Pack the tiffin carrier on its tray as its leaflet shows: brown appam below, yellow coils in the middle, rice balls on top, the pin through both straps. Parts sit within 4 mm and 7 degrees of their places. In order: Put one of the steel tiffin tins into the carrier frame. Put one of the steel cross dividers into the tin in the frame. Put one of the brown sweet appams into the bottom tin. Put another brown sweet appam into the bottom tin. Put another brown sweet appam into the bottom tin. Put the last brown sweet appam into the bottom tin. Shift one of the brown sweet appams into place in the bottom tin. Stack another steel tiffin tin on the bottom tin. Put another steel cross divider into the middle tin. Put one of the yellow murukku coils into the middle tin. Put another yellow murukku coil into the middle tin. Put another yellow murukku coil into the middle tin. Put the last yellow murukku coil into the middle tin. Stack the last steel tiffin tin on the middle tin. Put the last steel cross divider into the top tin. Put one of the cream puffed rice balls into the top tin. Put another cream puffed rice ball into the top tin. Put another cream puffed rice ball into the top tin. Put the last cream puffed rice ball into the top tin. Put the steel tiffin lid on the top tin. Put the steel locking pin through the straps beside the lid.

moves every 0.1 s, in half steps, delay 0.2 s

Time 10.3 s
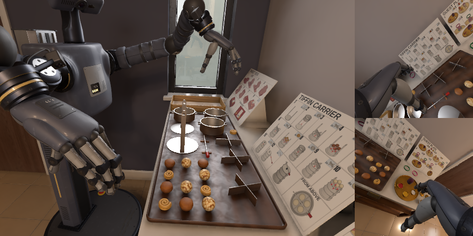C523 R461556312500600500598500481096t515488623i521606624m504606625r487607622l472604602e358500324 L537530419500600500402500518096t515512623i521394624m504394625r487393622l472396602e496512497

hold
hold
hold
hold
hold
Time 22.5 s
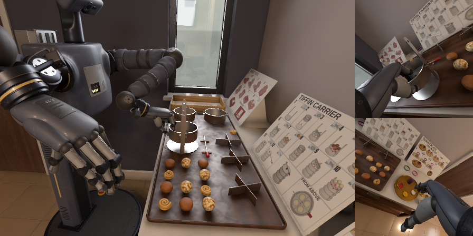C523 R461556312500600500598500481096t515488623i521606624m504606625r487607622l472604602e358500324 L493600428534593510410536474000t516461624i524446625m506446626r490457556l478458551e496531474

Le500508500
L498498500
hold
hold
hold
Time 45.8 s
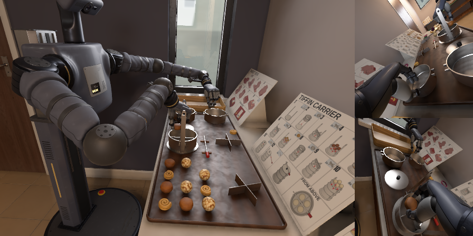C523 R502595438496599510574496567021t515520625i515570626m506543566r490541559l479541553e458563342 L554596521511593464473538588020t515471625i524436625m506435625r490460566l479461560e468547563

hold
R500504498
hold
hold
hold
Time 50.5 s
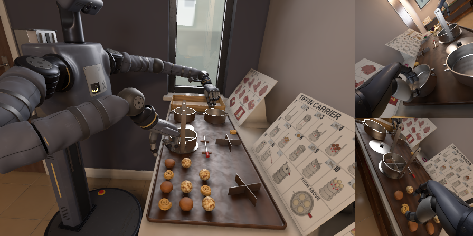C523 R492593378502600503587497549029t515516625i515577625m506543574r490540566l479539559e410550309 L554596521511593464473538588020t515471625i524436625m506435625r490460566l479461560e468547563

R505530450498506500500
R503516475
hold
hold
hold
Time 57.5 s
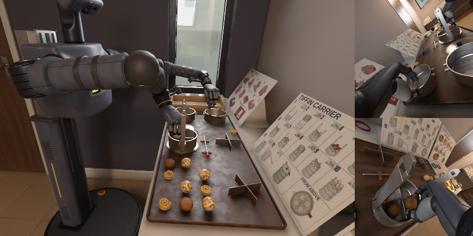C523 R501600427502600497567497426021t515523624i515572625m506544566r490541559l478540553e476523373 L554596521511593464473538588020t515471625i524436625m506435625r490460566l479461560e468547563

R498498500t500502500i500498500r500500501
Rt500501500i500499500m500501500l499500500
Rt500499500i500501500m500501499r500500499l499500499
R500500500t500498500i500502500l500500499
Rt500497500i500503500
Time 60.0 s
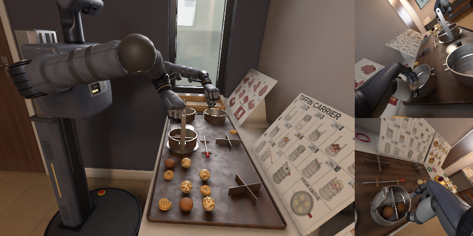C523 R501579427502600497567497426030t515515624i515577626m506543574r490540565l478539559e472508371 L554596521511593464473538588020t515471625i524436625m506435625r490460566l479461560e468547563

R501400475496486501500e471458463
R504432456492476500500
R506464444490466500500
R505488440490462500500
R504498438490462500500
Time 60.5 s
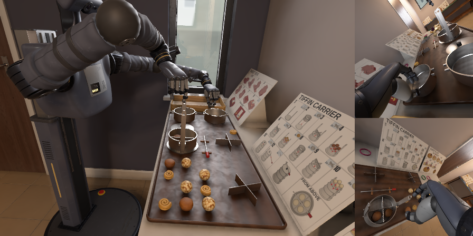C523 R502555421503600494577494436029t516516625i515577626m506543574r490540566l478539559e464496360 L554596521511593464473538588020t515471625i524436625m506435625r490460566l479461560e468547563

R503504438490464500500
R503506440490464500500
R503508440490462500500e452514428
R504510438490462500500
R504508438489462498500
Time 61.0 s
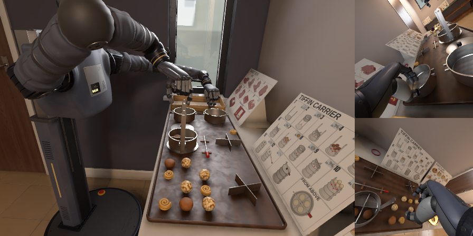C523 R503555404506599486594489467029t516516625i515577626m506543574r490540566l478539559e453499340 L554596521511593464473538588020t515471625i524436625m506435625r490460566l479461560e468547563

R503508438489464498500
R503508438490464500500
R503508440490462500500
R503508440488462500500
R503508438488462500500e430528454
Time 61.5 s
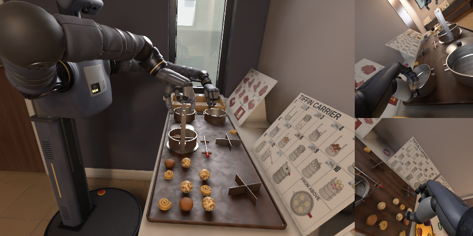C523 R504557387513597480599487502029t516516625i515577626m506543574r490540566l478539559e437508322 L554596521511593464473538588020t515471625i524436625m506435625r490460566l479461560e468547563

R504508438490462500500
R504508438490462500500
R503508438490464500500
R502510436489464498500
R503518438489462498500
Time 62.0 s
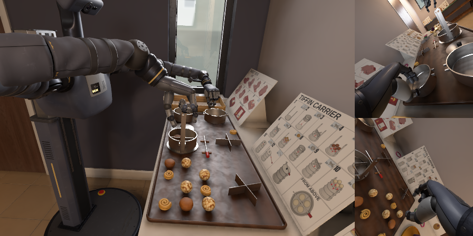C523 R506559371521595476592489537029t516516625i515577626m506543574r490540566l478539559e419516311 L554596521511593464473538588020t515471625i524436625m506435625r490460566l479461560e468547563

R504530438490462500500
R505554440490464500500
R504578446490466500500
R502598457492474500500e483522495
R500606469494482499500e493518497
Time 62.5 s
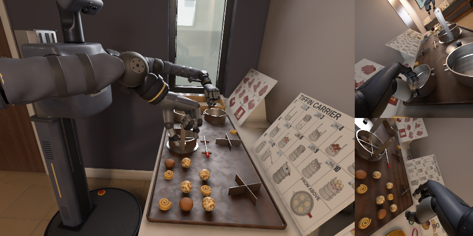C523 R507568355530592476575493566029t515516625i515577626m506543574r490540566l478539559e408525307 L554596521511593464473538588020t515471625i524436625m506435625r490460566l479461560e468547563

R501606482496488499500
R500604490498494500500
R499586496498496500500
R500560500
R500530500
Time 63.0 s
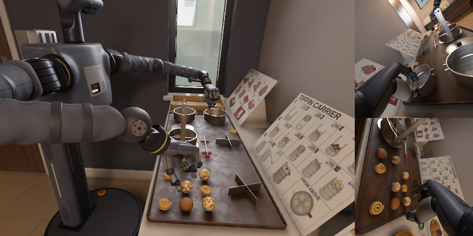C523 R507596348533591476565496576029t515516625i515577626m506543574r490540566l478539559e409531307 L554596521511593464473538589020t515471625i524436625m506435625r490460566l479461560e468547563

R498510500
R498500500
hold
hold
R502516500
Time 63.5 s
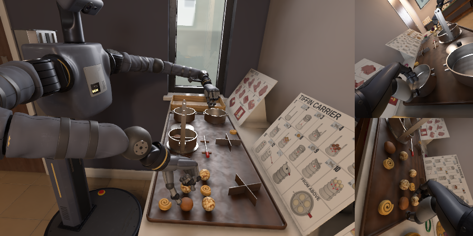C523 R507602348533591476565497576029t515516625i515577626m506543574r490540566l478539559e410532307 L554596521511593464473538588020t515471625i524436625m506435625r490460566l479461560e468547563

R502532500
R502538500
R502532500
R500518500
hold
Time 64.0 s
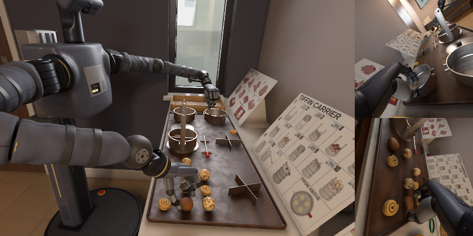C523 R508609348533591476565497576029t515516625i515577626m506543574r490540566l478539559e412534308 L554596521511593464473538589020t515471625i524436625m506435625r490460566l479461560e468547563

hold
Rt500504500i500495500
Rt500505500i500494500
Rt500505500i500494500
Rt500504500i500493500
Rt500501499i500497499
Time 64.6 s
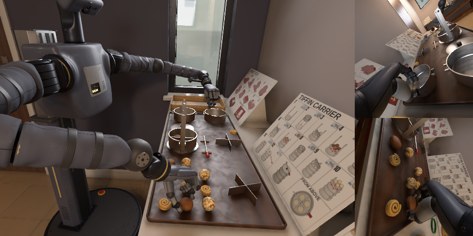C523 R508610348533591476565497576023t516520625i515573626m506543574r490540566l478539559e413534308 L554596521511593464473538588020t515471625i524436625m506435625r490460566l479461560e468547563

Rt500505499i501494498m500500499r500500498l501500499
Rt500506499m500500497r500500497l501500497
Rt500507499i500495499r500500497
Rm500500497r500500497l500500497
Rm500500497r500500497
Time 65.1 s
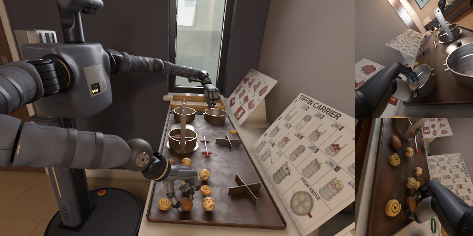C523 R508610348533591476565497576021t515520624i515570625m506543571r490540564l479539557e413534308 L554596521511593464473538588020t515471625i524436625m506435625r490460566l479461560e468547563

Rm500500497l500501498
R500498500
R500492500m500501498r500501498l500501499
R500482500
R500472500
R498460502
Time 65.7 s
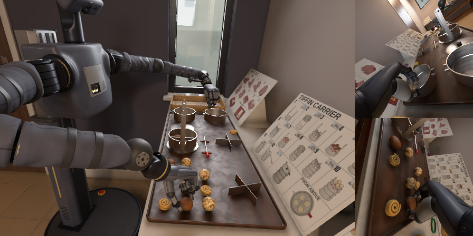C523 R508608348533591476565497576021t515521624i515571625m507544567r490541560l479540554e412534308 L554596521511593464473538588020t515471625i524436625m506435625r490460566l479461560e468547563

R499436504e485478499
R501410506
R501396514
R500394522500502502500
R502396534
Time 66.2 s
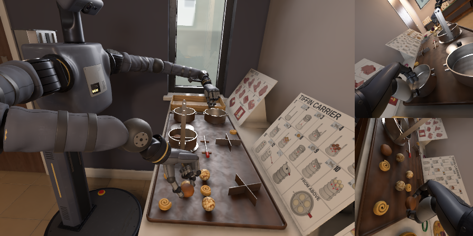C523 R508592349533591476565496576022t515521624i515571625m507544567r490541559l478541554e408529307 L554596521511593464473538588020t515471625i524436625m506435625r490460566l479461560e468547563

R505402546500502500500
R506412562500504500500e532462510
R506424576500504500500e544452516
R507442588500504500500
R507458599500504500500
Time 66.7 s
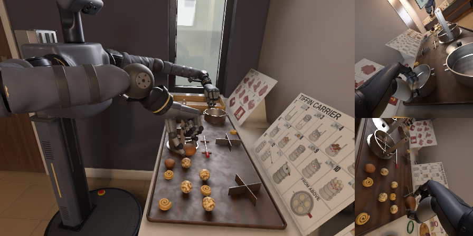C523 R509566362532591475567496574022t515521624i515571625m507544567r490541559l478541554e415520309 L554596521511593464473538589020t515471625i524436625m506435625r490460566l479461560e468547563

R508472606500506500500
R508482608500506500500e580454548
R509486610500504500500e580452556
R508486608500504500500e579456562
R506490609502506500500e579462571
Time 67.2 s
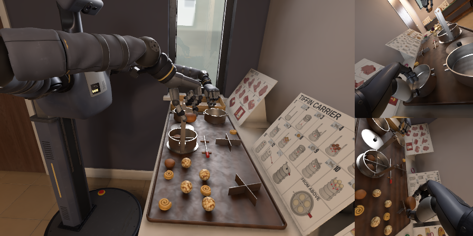C523 R511557389531591473570497571022t515521624i515571625m507544567r490541559l478541554e435508321 L554596521511593464473538589020t515471625i524436625m506435625r490460566l479461560e468547563

R506498609502506500500e578468579
R506512607500506500500e575478583
R507528600e571492584
R506558572500502498500e559516562
R504586540502502498500e546538538
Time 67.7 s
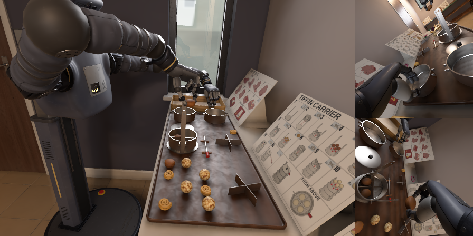C523 R512557418529591472574497568022t515521624i515571625m507544567r490541559l478541554e455500342 L554597521511593464473538588020t515471625i524436625m506435625r490460566l479461560e468547563

R499606515e536554518
R498608502e530562509
R500608498e525564505
R500602498
R500582500
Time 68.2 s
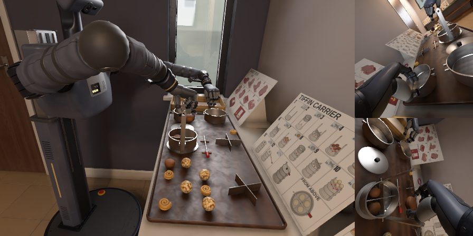C523 R513582426530591472574496567021t515521624i515571625m507544567r490541559l478541554e465514348 L554596521511593464473538589020t515471625i524436625m506435625r490460566l479461560e468547563

R498560500
R498540498
R500526498
R500512500
hold
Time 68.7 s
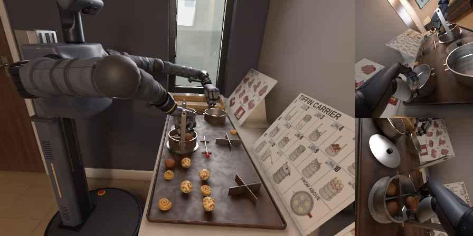C523 R513599426530591472574496567021t515521624i515571625m507544567r490541559l478541554e468525349 L554596521511593464473538588020t515471625i524436625m506435625r490460566l479461560e468547563

hold
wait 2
R500498500t500504500i501496500r500501500
Rt499503500m500500501
R498498500i500497500m500499502r500500501l500500501
Rt500502500i500498500
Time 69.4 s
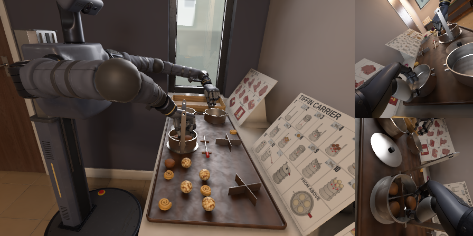C523 R513600426530591472574496567022t515521625i515571626m507544567r490542559l478541554e468526349 L554596521511593464473538588020t515471625i524436625m506435625r490460566l479461560e468547563

Rt500501500i500499500m500500499
Rt501499500i500501500r500500499l500500499
Rt501498500i500502500
Rt500497500i500503500
Rt500497500i500505500m500500502r500500502l500500502
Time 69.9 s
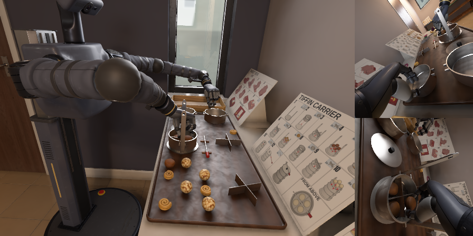C523 R513600426530591472574496567024t515519625i515572626m507544567r490541559l478541554e468526349 L554596521511593464473538588020t515471625i524436625m506435625r490460566l479461560e468547563

Rm500500505
Rm500500506l500500503
Rr500500502
Rm500500503l500500502
Rr500500502
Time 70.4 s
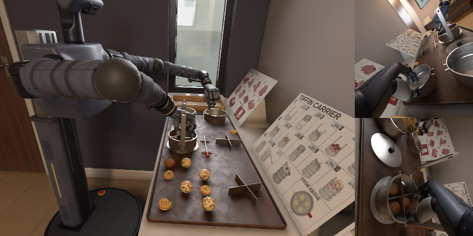C523 R513600426530591472574496567029t515517625i515577626m507544573r490541562l478540557e468525349 L554596521511593464473538588020t515471625i524436625m506435625r490460566l479461560e468547563

Rr499500502
Rr500499503l501499502
Rr500500502l501499501
Rr500500501
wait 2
R500466500
R500432500e489446498
R500406500
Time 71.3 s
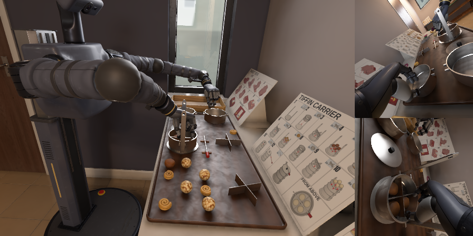C523 R513598426530591472574496567029t515516625i515577626m507544574r490541566l479540559e467524349 L554597521511593464473538588020t515471625i524436625m506435625r490460566l479461560e468547563

R498394500
R500388500
R500390498500500502500e471432495
R497394493501496506500e465440486
R493402485501488508500e458454471
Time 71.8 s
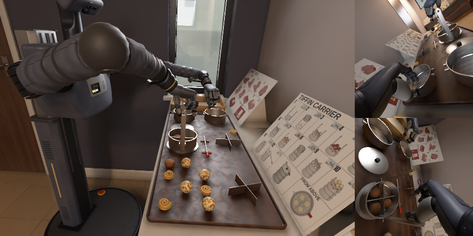C523 R513570426530591472574496567029t515516625i515577626m507544574r490541566l479540559e461506347 L554596521511593464473538588020t515471625i524436625m506435625r490460566l479461560e468547563

R487430472505478513500
R483462463508472519500
R482488459510470520500
R482502461508470521500
R483508463508468521500
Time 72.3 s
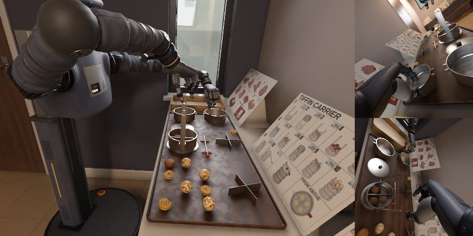C523 R509554419522596482560501580029t515516625i515577626m507544574r490541566l479540559e451503335 L554596521511593464473538588020t515471625i524436625m506435625r490460566l479461560e468547563

R481510463508468523500
R480512461508468523500
R480514461508468521500
R483514463508468521500
R483514463508470521500
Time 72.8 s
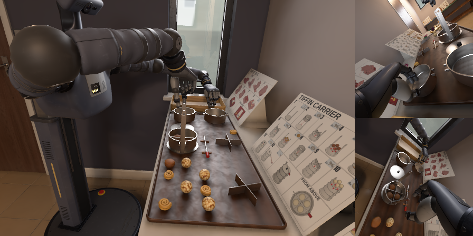C523 R503557409506600494533504594029t515516625i515577626m507544574r490541566l479540559e446515326 L554596521511593464473538588020t515471625i524436625m506435625r490460566l479461560e468547563

R481522463508470521500
R481536463508468521500e501532494
R483560465508470519500e506540497
R486584468505474517500e508546500
R487602476505480515500e509550502
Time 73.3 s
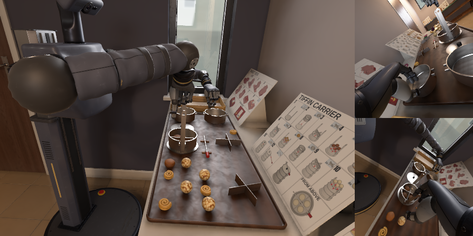C523 R498566400488599501505500600029t515516625i515577626m507544574r490541566l479540559e446525324 L554596521511593464473538588020t515471625i524436625m506435625r490460566l479461560e468546563

R491608483504484509500
R494606491501490506500
R497602493
R497584496500498502500e503536506
R500558498e503524506
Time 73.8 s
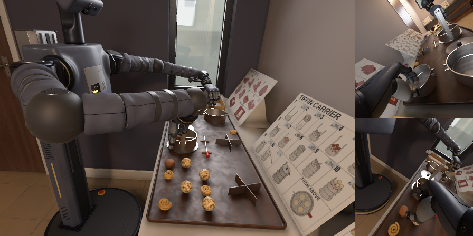C523 R495594395479598502493497600029t515516625i515577626m507544574r490541566l479540559e448539324 L554596521511593464473538588020t515471625i524436625m506435625r490460566l479461560e468547563

R500530500e503510504
hold
hold
hold
hold
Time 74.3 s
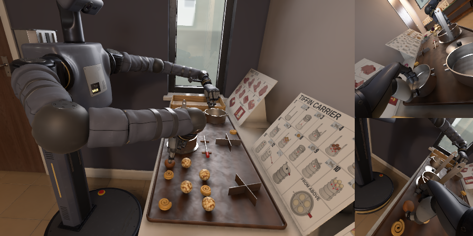C523 R495602395479598502492496600029t515516625i515577626m507544574r490541566l479540559e448542325 L554596521511593464473538588020t515471625i524436625m506435625r490460566l479461560e468547563

R500516500
R502534502
R502538502
R502530502
R500518500
hold
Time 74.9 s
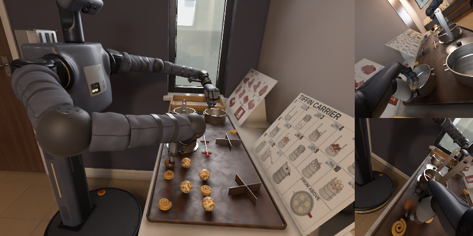C523 R496608396479598502492496600029t515516625i515577626m507544574r490541566l479540559e449545326 L554596521511593464473538588020t515471625i524436625m506435625r490460566l479461560e468547563

hold
Rt500505500i500494500
Ri500493500
Rt500505500i500493500
Rt500505500i500492500
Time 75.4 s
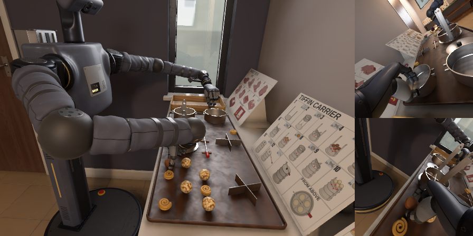C523 R496609396479598502492496600023t515520625i515573626m507544574r490541566l479540559e449546326 L554596521511593464473538588020t515471625i524436625m506435625r490460566l479461560e468547563

Rt500504499i501494499
Rt500506499i501493498m500500497r500500498l500500498
Rr500500497
Rt500510498i500492498m500500497r500500497l501500497
Rm500500497r500500497
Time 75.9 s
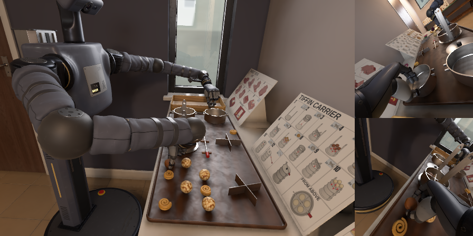C523 R496609396479598502492496600022t515520625i515570626m507544572r490541564l478540558e449546326 L554596521511593464473538588020t515471625i524436625m506435625r490460566l479461560e468547563

Rt501509499i501492499m500500497r500500497l500500498
hold
Rm500500497r500501498l500501498
R500492500
R500482500
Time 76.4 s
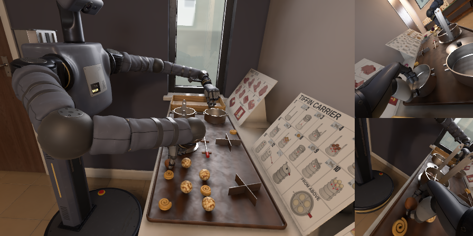C523 R496609396479598502492496600021t515521625i515570626m507544568r490541560l478540555e449546326 L554596521511593464473538588020t515471625i524436625m506435625r490460566l479461560e468547563

R498470500
R497464505500504500500
R493464516500516500500e487476486
R489468527500530500500e480476481
R484476532500538500500e478480482
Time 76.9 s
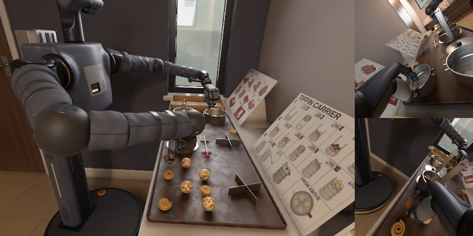C523 R495602397479598503497496600021t515521625i515570626m507544566r490541559l479541554e448542325 L554596521511593464473538588020t515471625i524436625m506435625r490460566l479461560e468547563

R484484532500538500500e476482480
R484490532500538500500
R484490534500540500500
R484488536500540500500
R482490534500538500500
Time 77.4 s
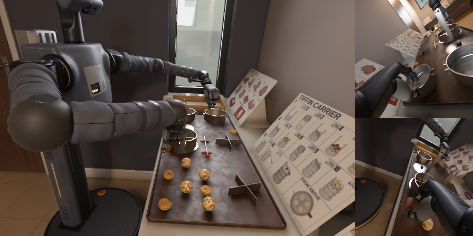C523 R491598406481598510532497595021t515521625i515570626m507544566r490541559l479541554e442537320 L554596521511593464473538588020t515471625i524436625m506435625r490460566l479461560e468547563

R482490534500538500500
R484490534500540500500e502464502
R486490533500540500500
R488490531500540500500
R490492531500540500500
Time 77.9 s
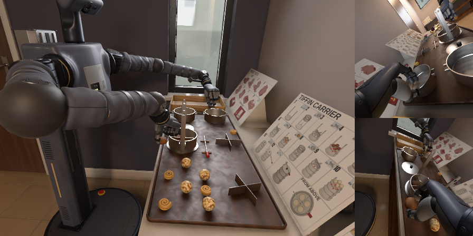C523 R487595415486598515563497577021t515521625i515570626m507544566r490541559l479541554e442529320 L554596521511593464473538588020t515471625i524436625m506435625r490460566l479461560e468546562

R493492530502540500500
R497492529502540500500
R501492526500540500500
R505494526500540500500
R509494525500540500500
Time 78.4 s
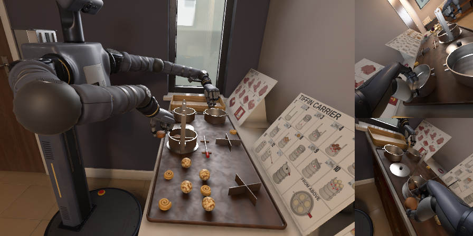C523 R486593423493598520587496550021t515521625i515570626m507544566r490541559l479541554e448532324 L554596521511593464473538589020t515471625i524436625m506435625r490460566l479461560e468546562

R510494522500538500500e542506541
R512496520500538500500
R516496519500540500500
R520496519500540500500
R522498518500538500500
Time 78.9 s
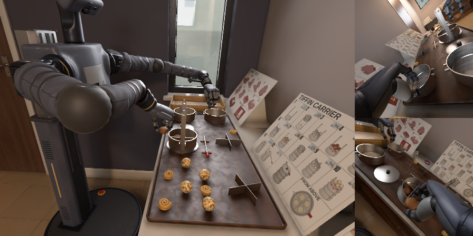C523 R489592429500598521599496515021t515521625i515570626m507544566r490541559l479541554e458536334 L554596521511593464473538588020t515471625i524436625m506435625r490460566l479461560e468547563

R525500516500538500500
R529498515500538500500e535504554
R531498512500540500500e533500555
R535500512500540500500
R535500512498538500500
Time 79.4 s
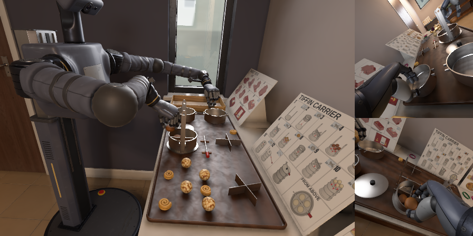C523 R497591433508598520598497479021t515521625i515570626m507544566r490541559l479541554e468538348 L554596521511593464473538589020t515471625i524436625m506435625r490460566l479461560e468547563

R537500511498538500500
R537500511500538500500
R535500512500538500500
R535500512500538498500e518502554
R537506513500538498500
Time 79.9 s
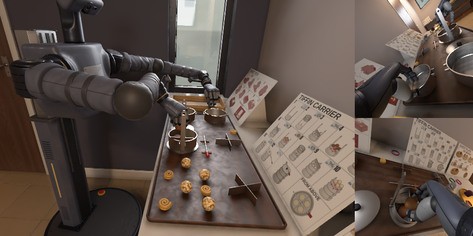C523 R506591436513598516584497446021t515521625i515570626m507544566r490541559l479541554e474540362 L554596521511593464473538589020t515471625i524436625m506435625r490460566l479461560e468547563

R535514512500536500500
R524526508500526500500
R511538502500514500500
R504536499
R502526500
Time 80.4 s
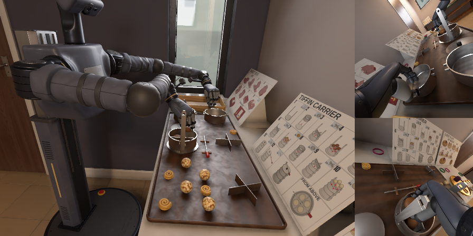C523 R514597439517598511567497426021t515521625i515570626m507544566r490541559l479541554e477545373 L554596521511593464473538588020t515471625i524436625m506435625r490460566l479461560e468547563

R498514500
hold
hold
hold
hold
R502498498t500507499
